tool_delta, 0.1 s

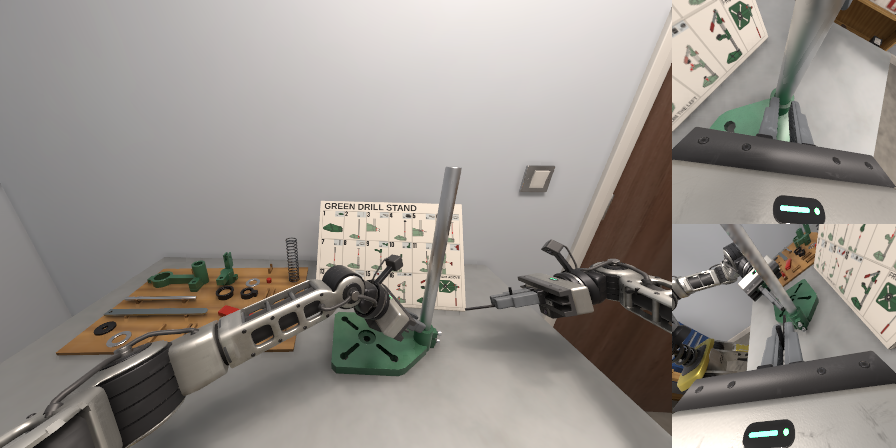R 336 313 372, -96 27 4, 14 34 93, 4. L 169 368 373, 76 61 23, 29 0 -96, 15. Base. Head -5 21. Camera 447, 0 36 93, 100 0 0

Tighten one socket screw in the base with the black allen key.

R504502502499502455496 L500500500501500499500 B500500500 E500500
